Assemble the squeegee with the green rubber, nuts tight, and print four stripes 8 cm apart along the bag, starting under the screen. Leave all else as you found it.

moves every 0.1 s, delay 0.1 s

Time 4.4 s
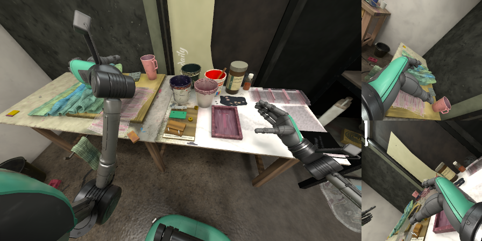C549 R564585326407486534536478591096t515488623i521606624m504606625r487607622l472604602e607582207 L432539350488516598599501512096t515512623i521394624m504394625r487393622l472396602e434601266

hold
R500495500e502494501 L500496499e508499497
R500487499e504483502 L499487498501500500500e520493493
R500477499501500500500e504473502 L499478498e527484490
R500473499e503468502 L499473498e528478490
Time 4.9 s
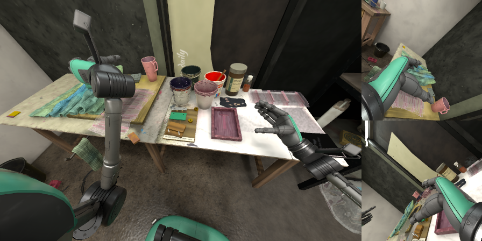C548 R565584327407486534536478590096t515488623i521606624m504606625r487607622l472604602e608582208 L432538351488515598599500512096t515512623i521394624m504394625r487393622l472396602e439603266

R499474499e502469502 L499474499e525475491
R500479500e501472501 L499478500e520476490
R500482501e500474502 L500482501e518477489
R500487501499500500500e498476503 L501487501e517479485
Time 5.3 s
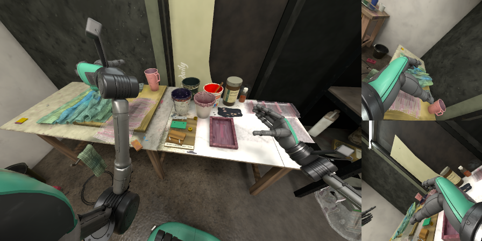C545 R567585332407485534537477590096t515488623i521606624m504606625r487607622l472604602e611579214 L434539357489515598599501511096t515512623i521394624m504394625r487393622l472396602e453604267

R500495500e498484503 L501495502499500500500e515485485
Le509493491
hold
hold
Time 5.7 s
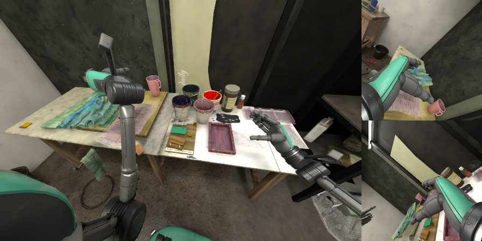C544 R567589334407486534537478590096t515488623i521606624m504606625r487607622l472604602e611580217 L435543359489516598599501511096t515512623i521394624m504394625r487393622l472396602e457605265

hold
R497503502500503497500 L501491498505500502500e488501503
R494509504500507494500 L503483498510499505500e474501505
R489517507500511489500 L505473498516499508500e460500509
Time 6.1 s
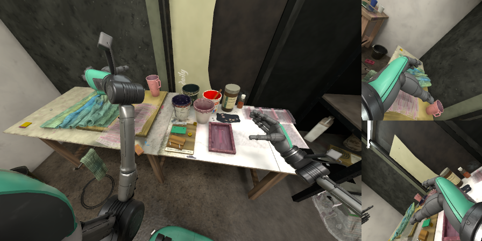C544 R566591335408489538540476589096t515488623i521606624m504606625r487607622l472604602e610581216 L435540359488509599599503512096t515512623i521394624m504394625r487393622l472396602e452605266

R484523508499514484500 L507465498521500510500e454496512
R477533506496514479500 L510459497525501513500e459494511
R473540502494512476500 L515455496528503515500e468492510
R468542496492507476500 L526457495527507517500e472492508
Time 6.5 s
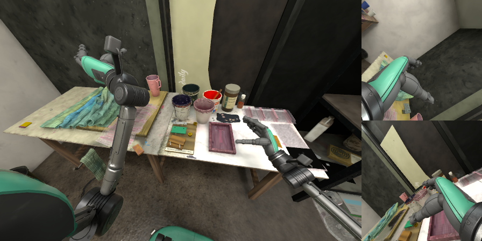C544 R558605338418516554548468582096t515488623i521606624m504606625r487607622l472604602e602590212 L440522358491473596598517514096t515512623i521394624m504394625r487393622l472396602e436603271

R465541489491501477500 L537463494524511519500e472491508
R462536483491495478500 L544469495521514521500
R459532479492490479500 L549475496518517522500
R458526475495486481500 L553485497514519522500
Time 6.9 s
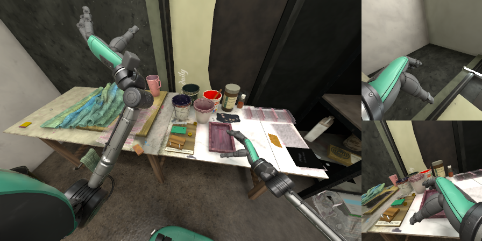C544 R542622331426548547532465588096t515488623i521606624m504606625r487607622l472604602e600591211 L459508356521447582591542504096t515512623i521394624m504394625r487393622l472396602e425598274

R457522470496483483500 L556496499509520522500
R457515466499480485500 L557505502504521522500
R457509464501478487500 L557512504500520523500e479484509
R457504463504476490500 L553522505495519522500e481485508
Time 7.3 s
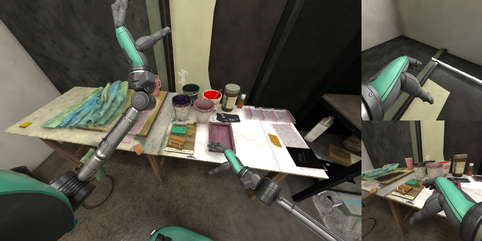C544 R526630319429564529504463593096t515488623i521606624m504606625r487607622l472604602e605587215 L481509356554452569575565486096t515512623i521394624m504394625r487393622l472396602e418594277

R459499463507475492500 L549530507491518521500e485487506
R464495465508477495500 L545537509488517520500e488488506
R470491469509480497500 L541540509486515520500e487485508
R478492476507485498500 L535546510482512519500e483479511
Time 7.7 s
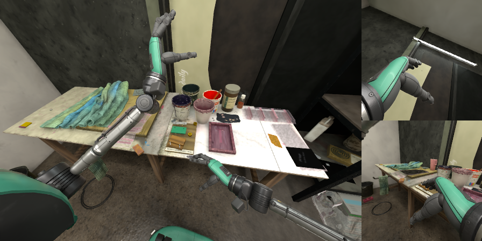C544 R509629302429570511467454582096t515488623i521606624m504606625r487607622l472604602e610579225 L504526359582485555543579457096t515512623i521394624m504394625r487393622l472396602e411587281

R485493484505489499500 L528551511480509518500e478470515
R492496492 L522555512478506517500
L518556512477504517500
R500499500500499500500 L510557511475501515500
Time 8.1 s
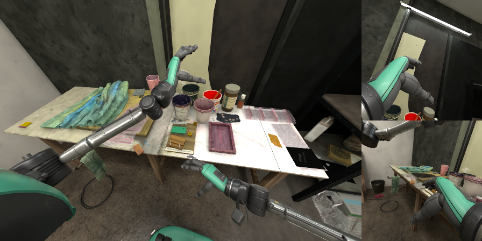C544 R505628298429570508459450577096t515488623i521606624m504606625r487607622l472604602e610577228 L513546363587516547523571434096t515512623i521394624m504394625r487393622l472396602e405578285

L502555509476498514500
L499539505483498510500e492473511
L498521502491499506500e493470512
L499512501494499503500e495467513
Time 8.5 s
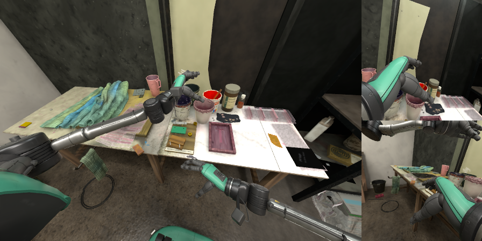C544 R505628298429570507458450576096t515488623i521606624m504606625r487607622l472604602e611577228 L513567366582542540514552416096t515512623i521394624m504394625r487393622l472396602e401564292

L499511501495499503500e497465513
L501510500495499503500e500459515
L500511500495499503500e501456514
L501512500495499503500e507452515
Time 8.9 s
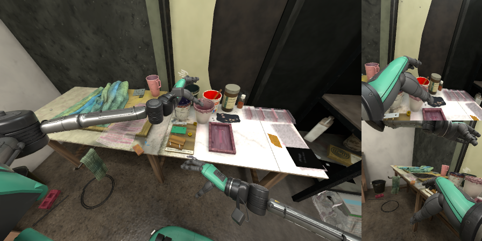C544 R505628298429570507458450576096t515488623i521606624m504606625r487607622l472604602e611577228 L513571366580547538514546413096t515512623i521394624m504394625r487393622l472396602e400548298

L500513500495499503500e513446515
L500513500495499503500e522439515
Re500500501 L501515499494500503500e534431513
L492513504495498504500e538430507
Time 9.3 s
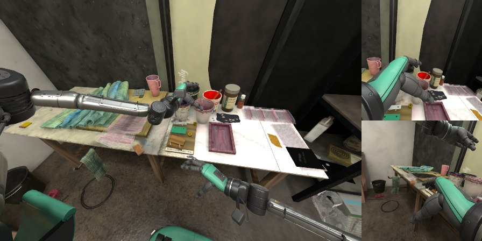C544 R505628298429570507458450576096t515488623i521606624m504606625r487607622l472604602e611577228 L514577366578551535514540409096t515512623i521394624m504394625r487393622l472396602e409524304

L487508507497497504500e525456501
L490503505e510484499
hold
hold
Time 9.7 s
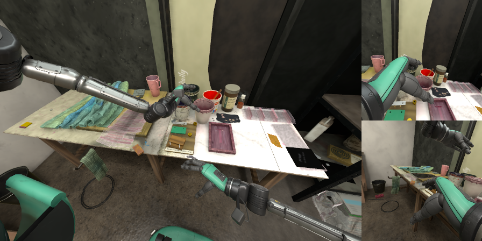C544 R505628298429570507458450576096t515488623i521606624m504606625r487607622l472604602e610576228 L510579368576554536515538409096t515512623i521394624m504394625r487393622l472396602e415513304

hold
hold
hold
hold
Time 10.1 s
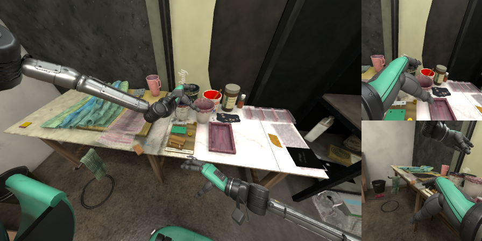C544 R505627298429570507458450576096t515488623i521606624m504606625r487607622l472604602e610576228 L510579368576555536515538409096t515512623i521394624m504394625r487393622l472396602e415513304

L501500499
L504500497499501499500
L509500493498503496500
L515501489496506494500
L520501485494508492500e496514503
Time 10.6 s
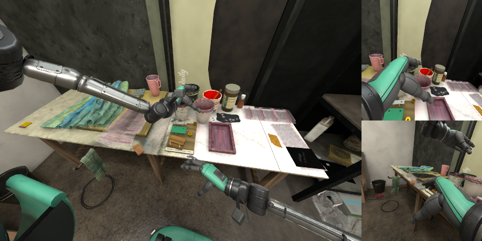C544 R505628298429570507458450576096t515488623i521606624m504606625r487607622l472604602e611576228 L513579366579553532514536408096t515512623i521394624m504394625r487393622l472396602e416515305

L524500481493510490500e496519504
L526499477491511489500e495523503
L527498474490513488500e493524502
L526495473489514486500e492528501
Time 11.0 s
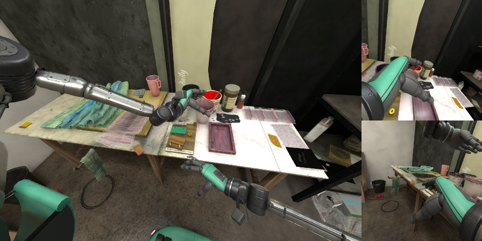C544 R505627298429570507458450576096t515488623i521606624m504606625r487607622l472604602e611576228 L524579357589543514504524403096t515512623i521394624m504394625r487393622l472396602e414523306

L523492473489514486500e490530499
L518494473488513487500e490533498
L513491476488513487500e488532495
L507492480487513489500e487532492
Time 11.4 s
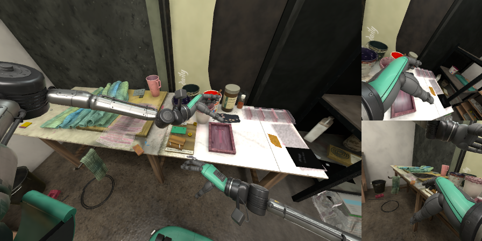C544 R505628298429570507458450576096t515488623i521606624m504606625r487607622l472604602e611577228 L533576345596526491488508401096t515512623i521394624m504394625r487393622l472396602e410536306

L501494485488511491500e485532489
L493498489489509494500e484532486
L486503495489507497500e483530484
L481508501490505500500e482527481
